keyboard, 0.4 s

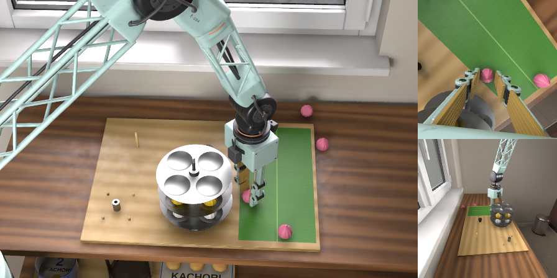R 74 1465 1116, 0 100 0, 58 0 -82, 40. Base. Camera 1509, -2 75 67, 100 2 0

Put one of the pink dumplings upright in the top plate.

> x3
